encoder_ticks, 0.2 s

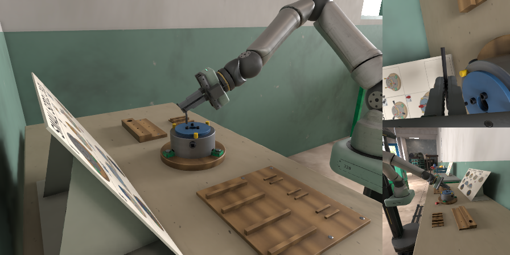R joints 97 45 78 124 38 -24 10, 552 -288 138, 84 -23 -49, -48 10 -87, 4. Torso joints 451. Camera 905 367 348, -47 -82 -35, -86 50 -2
3146,2561,2938,3464,2481,1771,2163,4,451

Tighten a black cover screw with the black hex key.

3144,2566,2938,3468,2477,1759,2167,0,451
